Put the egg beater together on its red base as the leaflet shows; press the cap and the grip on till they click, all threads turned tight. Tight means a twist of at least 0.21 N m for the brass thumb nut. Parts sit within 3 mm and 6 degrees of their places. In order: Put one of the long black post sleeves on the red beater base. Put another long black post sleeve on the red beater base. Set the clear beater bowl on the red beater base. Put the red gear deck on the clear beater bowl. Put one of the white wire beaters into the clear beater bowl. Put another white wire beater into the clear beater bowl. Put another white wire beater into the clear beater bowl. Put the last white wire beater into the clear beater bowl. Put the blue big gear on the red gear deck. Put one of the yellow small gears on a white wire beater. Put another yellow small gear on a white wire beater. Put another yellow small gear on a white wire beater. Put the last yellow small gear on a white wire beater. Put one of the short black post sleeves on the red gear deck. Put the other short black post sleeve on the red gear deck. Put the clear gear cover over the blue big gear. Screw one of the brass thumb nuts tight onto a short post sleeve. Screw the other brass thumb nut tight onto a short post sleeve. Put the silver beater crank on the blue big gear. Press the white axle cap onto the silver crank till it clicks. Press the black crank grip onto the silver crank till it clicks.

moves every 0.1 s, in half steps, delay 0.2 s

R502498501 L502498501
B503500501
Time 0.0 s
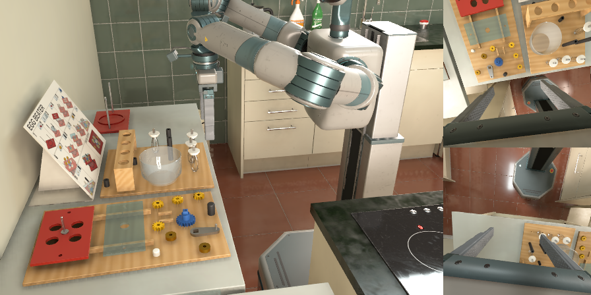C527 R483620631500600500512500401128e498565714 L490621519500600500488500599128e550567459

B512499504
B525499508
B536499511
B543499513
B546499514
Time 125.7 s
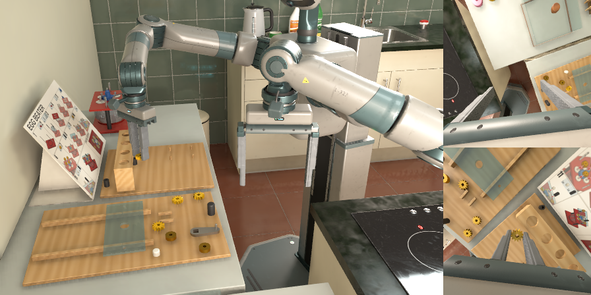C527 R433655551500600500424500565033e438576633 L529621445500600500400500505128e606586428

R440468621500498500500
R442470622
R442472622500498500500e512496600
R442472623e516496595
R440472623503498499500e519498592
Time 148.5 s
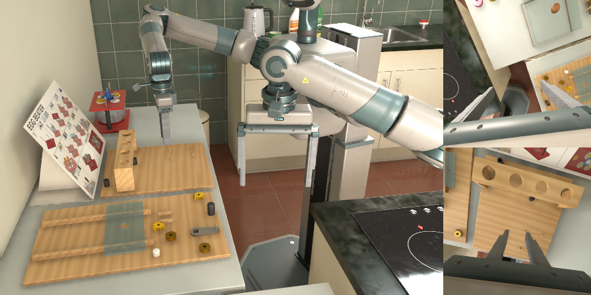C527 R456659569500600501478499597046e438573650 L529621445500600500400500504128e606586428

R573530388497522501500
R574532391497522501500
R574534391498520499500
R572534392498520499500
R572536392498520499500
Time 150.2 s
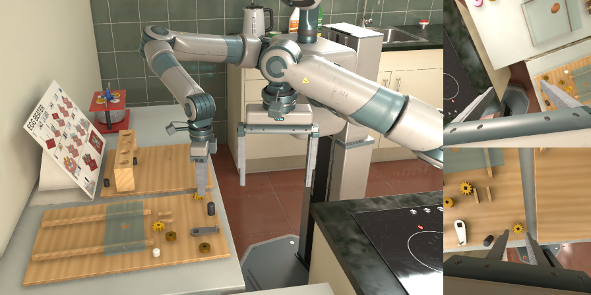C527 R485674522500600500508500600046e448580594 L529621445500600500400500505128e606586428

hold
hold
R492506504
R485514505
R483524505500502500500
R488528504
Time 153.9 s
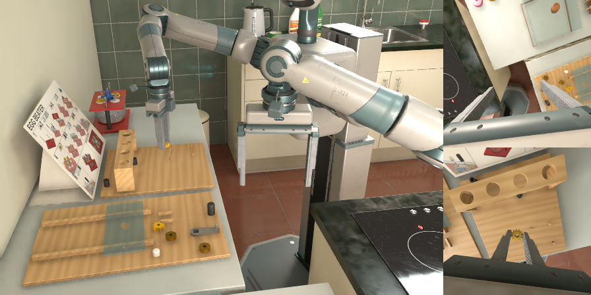C527 R448659575501600500528500596033e440572661 L529621445500600500400500505128e606586428

R427466616502512501500e531500605
R427468616502512501500e534506600
R427468616502512501500e536508594
R427470616502514501500
R427470616502514501500
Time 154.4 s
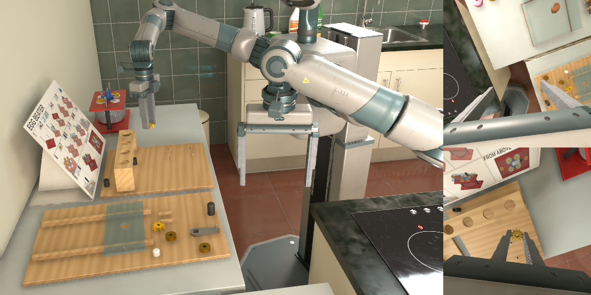C527 R432652600501600500537500593033e447572685 L529621445500600500400500505128e606586428

R427472616502512501500
R427472616502512501500
R427474616502512501500e532510557
R427476616502512501500e531510550
R427478616502512501500e527510542
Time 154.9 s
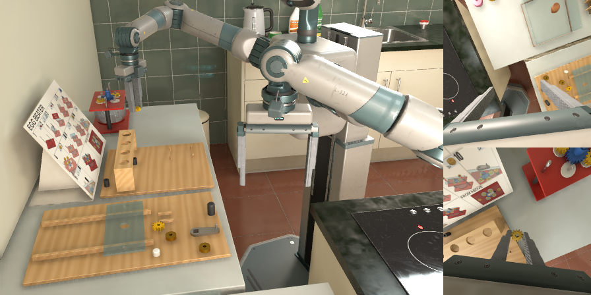C527 R416646624501600500545500589033e455576701 L529621445500600500400500505128e606586428

R427480616501512503500e523514536
R427482616501512503500e517512528
R428486614502512501500e514510520
R431492611502512501500e507508511
R443498592502510501500
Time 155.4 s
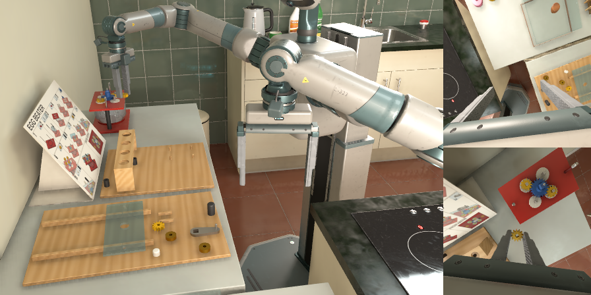C527 R400642649501600500553500585033e460578709 L529621446500600500400500505128e606586428

R458502568501508503500
R477502539
hold
hold
hold
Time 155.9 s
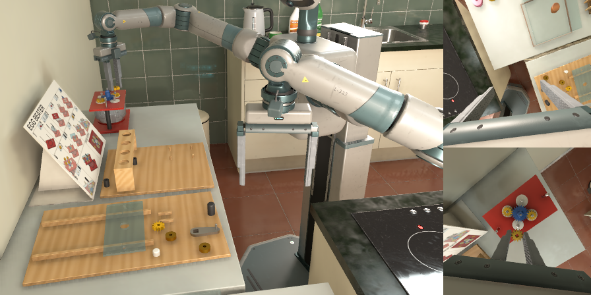C527 R390642665501600500558500581033e461580711 L529621446500600500400500505128e606586428

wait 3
R503498499
hold
hold
R503498499
hold
hold
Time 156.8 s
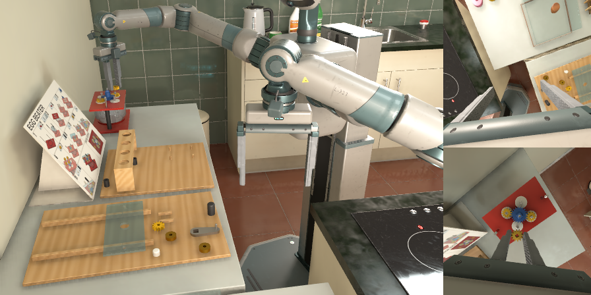C527 R390642665500600500558499581033e461580711 L529621446500600500400500505128e606586428

hold
R493512506
R488526510
R488538510
R493540508
R499536504
R501528503
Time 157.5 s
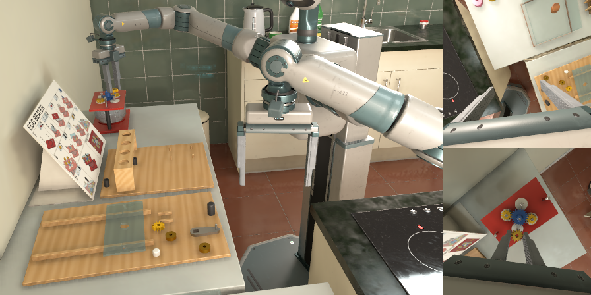C527 R388647666501600500558499581033e460582710 L529621446500600500400500505128e606586428

R502524501
R502518501500502500500
R502512501
hold
hold
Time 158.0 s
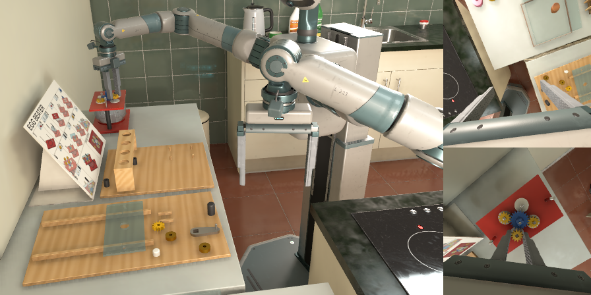C527 R387653666500600500559499581033e460584711 L529621446500600500400500505128e606586428

hold
R502506501
R502512501
hold
R502504501500500500510
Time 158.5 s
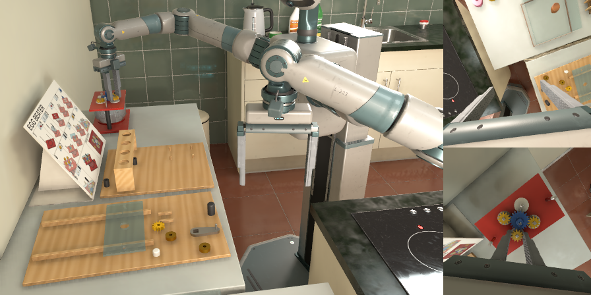C527 R387654666500600500559499581033e460584711 L529621446500600500400500505128e606586428

hold
hold
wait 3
R503476499500498500500
R505452493500496500500
R515430465500488500500e497470486
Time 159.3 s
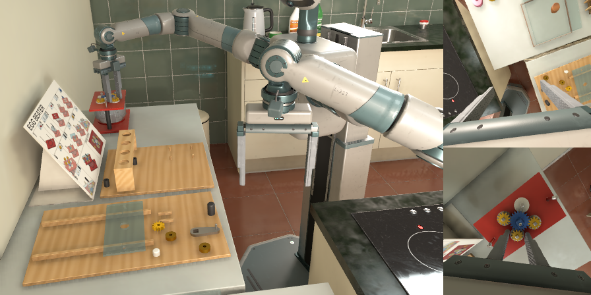C527 R388654666501600501559499581043e460584711 L529621446500600500400500505128e606586428

R529424434500480500503e493462478
R540436402500474500500e485460467
R547454383500474500500
R552474372500474500500
R555488369498474499500
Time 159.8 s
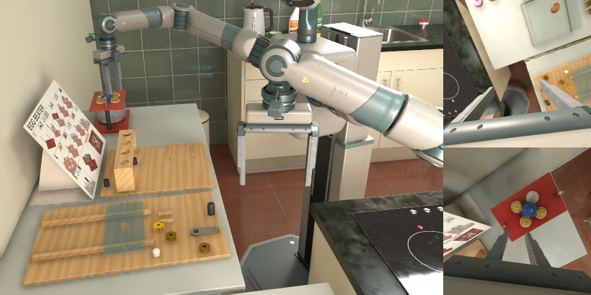C527 R393641652500600501547499588046e458577706 L529621446500600500400500504128e606586428

R555498369498472499500
R555504369498472499500e465480434
R555508369498472499500e462482424
R555512369498474499500e463482420
R554514371498474499500e464486414
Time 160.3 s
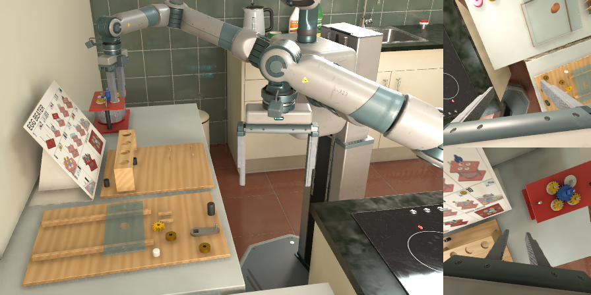C527 R404641623500600501528499596046e451573694 L529621446500600500400500505128e606586428

R552516370498472499500
R552518370498472499500
R554522371498472499500
R554524371498474499500
R554524371498474499500e473500390
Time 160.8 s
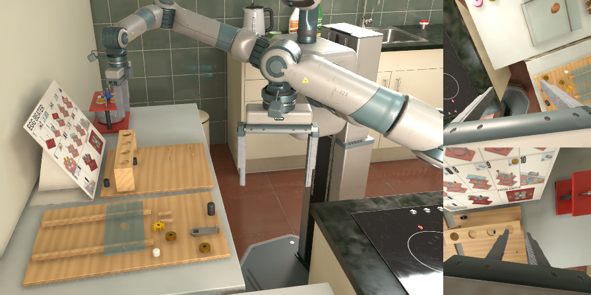C527 R415644595500600501508499600046e444571675 L529621445500600500400500505128e606586428

R552524372498474499500e477500383
R552526372498472499500
R553528374500472500500
R552528372497472501500
R553530373497474501500
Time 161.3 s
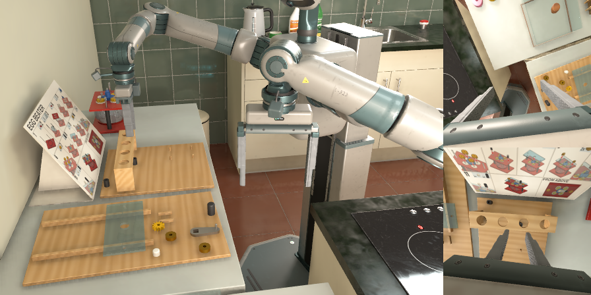C527 R426650567501600501488499599046e439571650 L529621445500600500400500505128e606586428

R553530374498474499500
R553532374498474499500
R551532374497472501500e516524370
R551534374497472501500
R551534374499472502500
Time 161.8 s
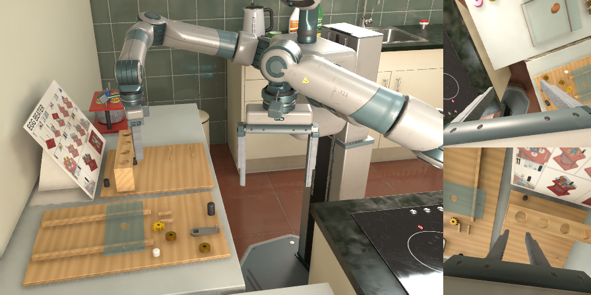C527 R438658536501600501467500594046e439576623 L529621445500600500400500505128e606586428

R552534376499474502500
R552536376497474501500
R550538376497474501500
R550540376498472499500
R549540378498472499500
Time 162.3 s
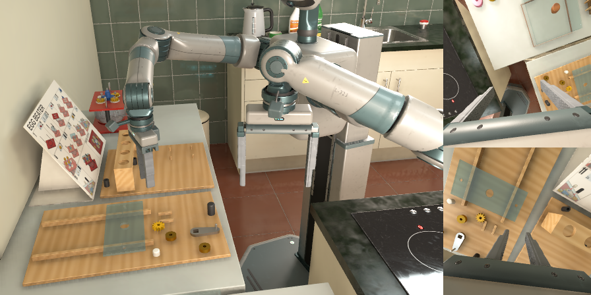C527 R447665511500600501450500587046e447583595 L529621445500600500400500505128e606586428

R549538384497474501500
R542534405497480501500
R530524430497484501500
R516514461
hold
